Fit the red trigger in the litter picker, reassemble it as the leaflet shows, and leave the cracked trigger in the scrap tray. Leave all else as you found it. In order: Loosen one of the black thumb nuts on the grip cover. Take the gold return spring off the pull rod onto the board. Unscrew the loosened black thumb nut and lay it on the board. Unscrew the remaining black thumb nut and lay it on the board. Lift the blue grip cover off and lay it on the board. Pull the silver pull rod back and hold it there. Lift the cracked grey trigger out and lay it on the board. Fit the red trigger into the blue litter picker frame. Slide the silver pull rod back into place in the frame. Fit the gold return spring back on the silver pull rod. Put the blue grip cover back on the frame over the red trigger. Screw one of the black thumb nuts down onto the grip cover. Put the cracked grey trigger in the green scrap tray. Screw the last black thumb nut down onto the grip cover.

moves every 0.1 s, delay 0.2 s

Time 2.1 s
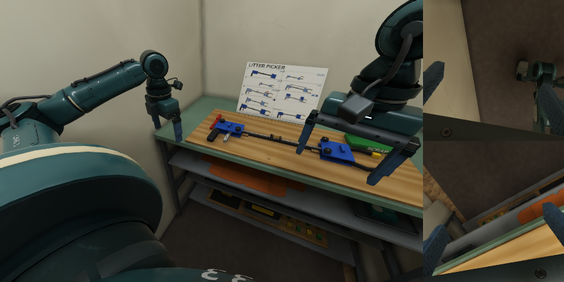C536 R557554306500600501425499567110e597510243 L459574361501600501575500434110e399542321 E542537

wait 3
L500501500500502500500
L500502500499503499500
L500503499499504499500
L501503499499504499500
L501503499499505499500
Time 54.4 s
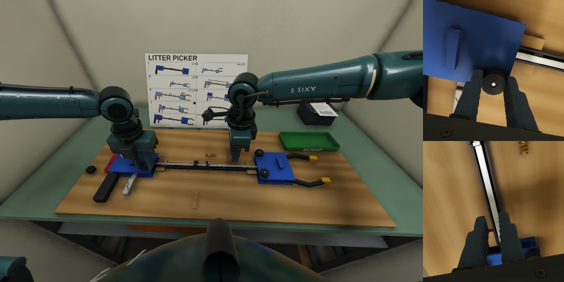C542 R515591332500600500503500600014e582517303 L445596327499600501598500518026e384520287 E502543

L500499500500440500500
L500499500500440500500
L500500500500440500500e501496500
L500499500500453500500
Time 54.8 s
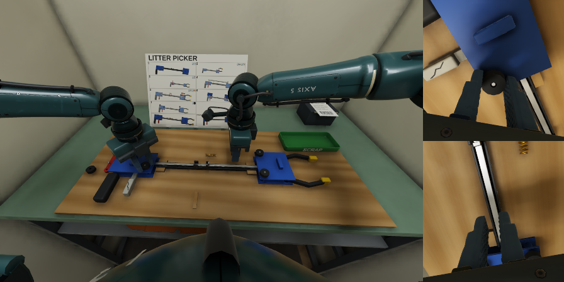C542 R515591332500600500503500600014e581517303 L445596327500600501559499581026e384519287 E502543

L500499500500477500500
L500500500500494500500
hold
hold
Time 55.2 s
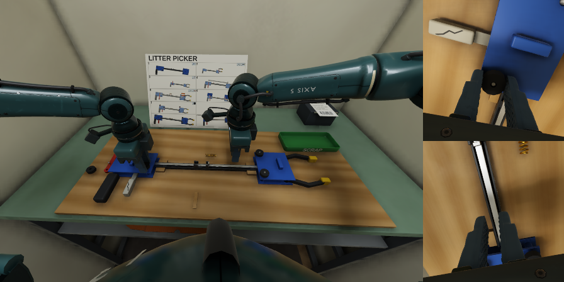C542 R515591332500600500503500600014e582517303 L445596327500600501499499600026e385518287 E502543

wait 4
L500500500500500500511
hold
hold
hold
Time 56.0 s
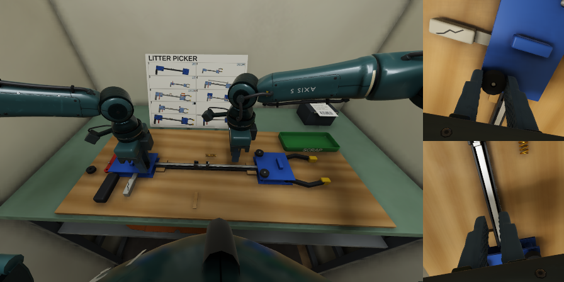C542 R515591332500600500503500600014e581517303 L445596327500600501498499600030e385518287 E502543

L500501500500513500500
L500500500500536500500e500501500
L500500500500553500500
L500500500500559500500
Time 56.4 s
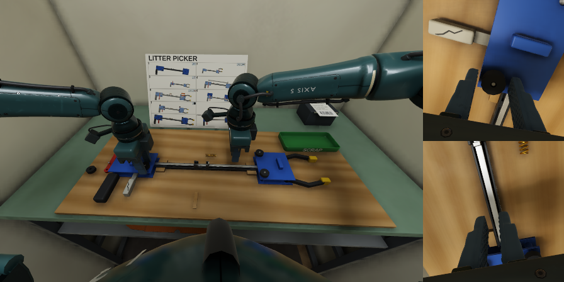C542 R515591332500600500503500600014e581517303 L445596327500600501505499600037e385518287 E502543

L500500500500560500500e499503500
L500500500500559499500
L500500500500560499500e499500499
L500500500500560500500
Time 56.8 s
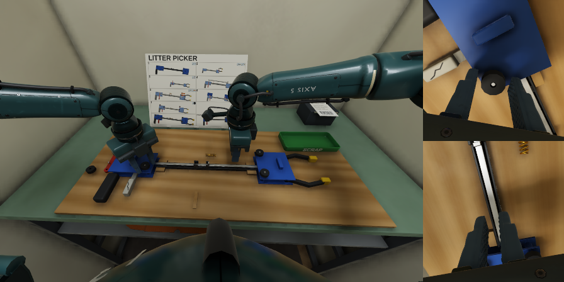C542 R515591332500600500503500600014e582517303 L445596327500600501583500556037e384520287 E502543

L500500500501560500500
L500500500500559500500
L500500500500559500500e499502500
L500500500501559500500
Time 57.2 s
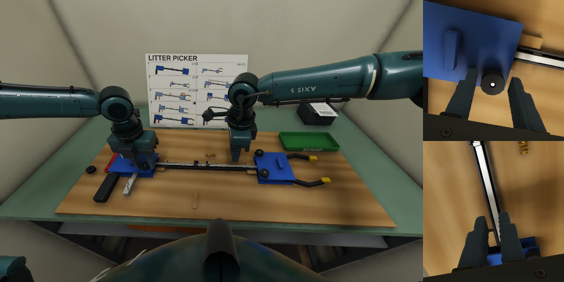C542 R515591332500600500503500600014e581517303 L445596327500600501599500483037e384521287 E502543

L500500500501560500500e500500500
L500500500500560500500
L500500500500560500500
L500501500500560500500e501502501
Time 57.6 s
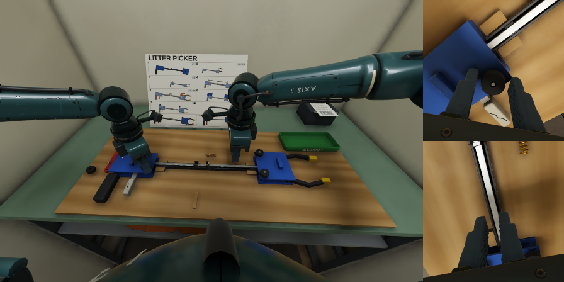C542 R515591332500600500503500600014e581517303 L445596327500600501551501414037e383522287 E502543

L500500500500559500500
L500499500501559500500
L500500500501559500500e498503499
L500500500500560500500
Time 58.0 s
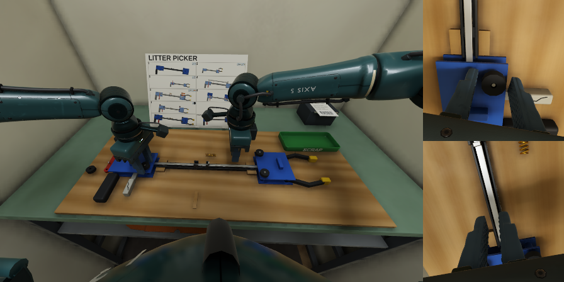C542 R515591332500600500503500600014e581517303 L445596327500600501467501405037e383523287 E502543

L500500500500560500500e500500500
L500500500500560500500
L500500500500547500463
L500501500500523500500
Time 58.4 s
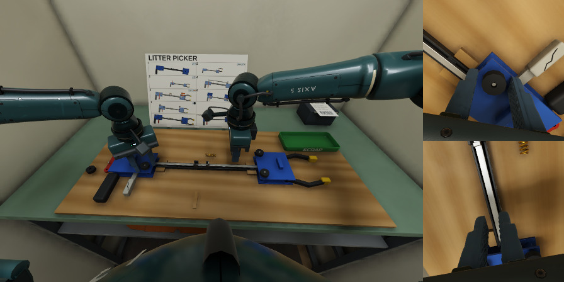C542 R515591332500600500503500600014e581517303 L445596327500600501407500464037e383524287 E502543

hold
hold
hold
hold
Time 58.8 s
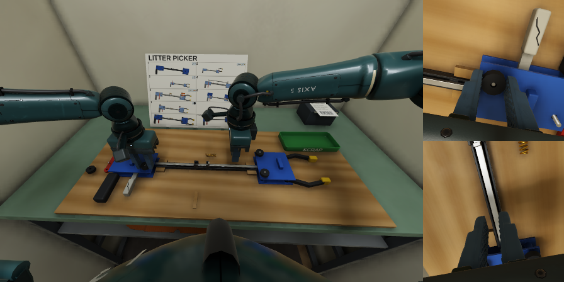C542 R515591332500600500503500600014e582517303 L445596327500600501400500506026e383525287 E502543

L500500500500487500500e499498499
L500500500500463500500
L500500500500445500500e501496500
L500500500500439500500
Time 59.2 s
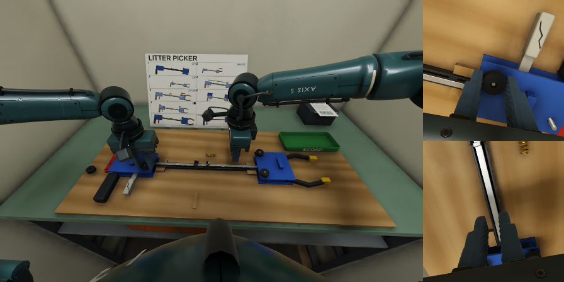C542 R515591332500600500503500600014e581517303 L445596327500600501400500492026e383524287 E502543

L500500500500439500500
L500500500500439500500e501497500
L500500500500439500500
L500500500500438500500
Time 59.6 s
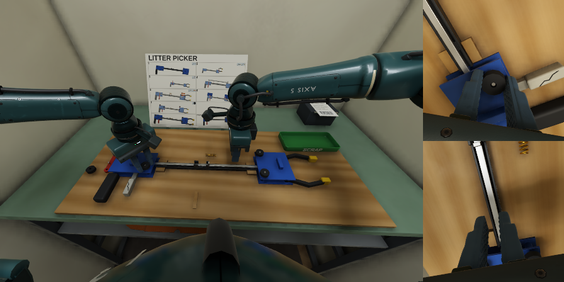C542 R515591332500600500503500600014e582517303 L445596327500600501443501418026e383524287 E502543

L500500500500438500500e501496500
L500500500499439500500
L500500500499439500500
L500500500500438500500e501497500
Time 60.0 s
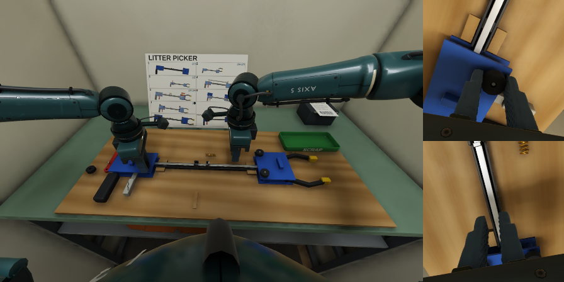C542 R515591332500600500503500600014e582517303 L445596327500600501528501404026e383522287 E502543

L500500500499438500500
L500500500499439500500e501496500
L500500500500438500500
L500500500500438500500e501496500
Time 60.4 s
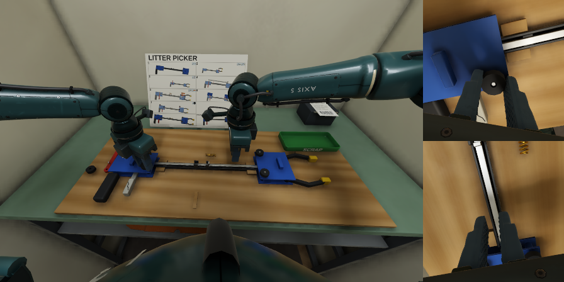C542 R515591332500600500503500600014e581517303 L445596327500600501593501462026e384521287 E502543

L500500500499438500500
L500500500500439500500
L500500500500439500500e500496499
L500500500500438500500
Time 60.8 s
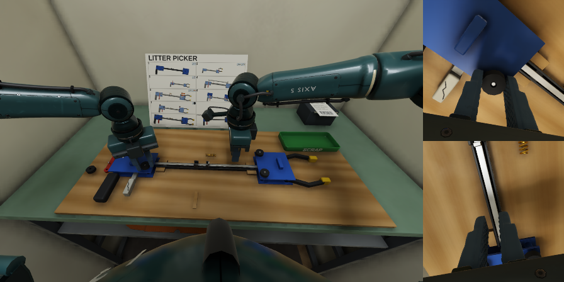C542 R515591332500600500503500600014e581517303 L445596327500600501587500549026e384520287 E502543

L500498500500438500500e501494499
L500495500500439500500
L500494500500452500500
L500496500500475500500
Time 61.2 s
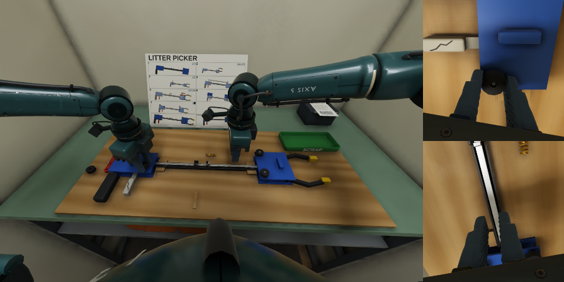C542 R515591332500600500503500600014e582517303 L445595327500600501506499600026e385518287 E502543

hold
hold
L500494500
L501487498500503500500
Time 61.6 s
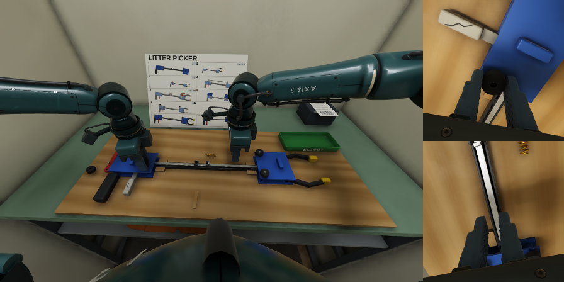C542 R515591332500600500503500600014e582517303 L445594327500600501483499599026e385517287 E502543

L501482492500519500500e497492493
L502483483500536500500e495493491
L503492473500545500500e492499490
L504502467500548500500e491504491
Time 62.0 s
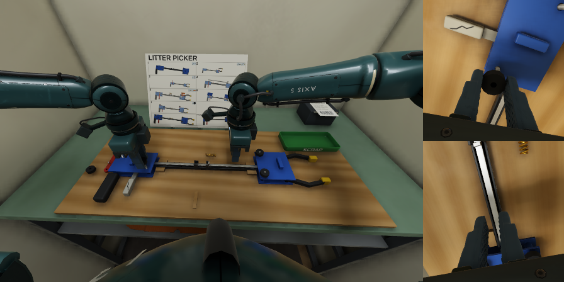C542 R515591332500600500503500600014e581517303 L445588324500600502502498600026e384515285 E502543

L503511473500550500500e493508495
L502517484500550500500e497509500
L501523493499549500500e499511504
L500526497499549500500e501511506
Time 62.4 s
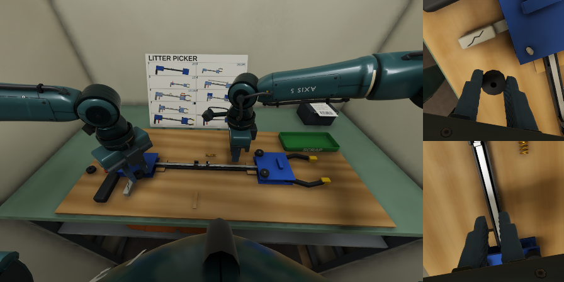C542 R515591332500600500503500600014e582517303 L447590313500600502566499575026e381517282 E502543

L500526499500548500500e503509507
L500524500501545500511
L500515500501528500500
L500506500500510500500
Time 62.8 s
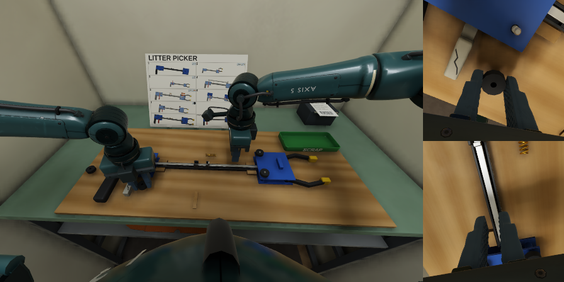C542 R515591332500600500503500600014e581517303 L447602312500600501600500506027e381522285 E502543

L500501500500502500500
hold
hold
R482499501 L500485500
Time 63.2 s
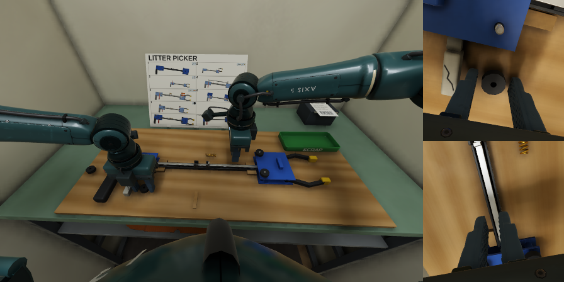C542 R515591332500600500503500600014e581517303 L447604312500600501600500496037e381523285 E502543

R465500501 L499470501
R466507501 L494467509
R479514501 L488473518
R491512501 L483484529
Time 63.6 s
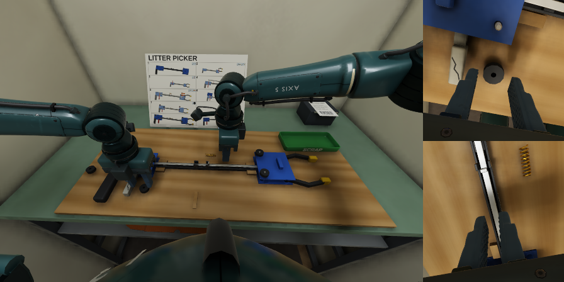C542 R506591332500600500503500600014e575518305 L447596312500600502600500496037e381521283 E502543

L478495537e500498499
L474501540
R500500500 L476501538
L485502524
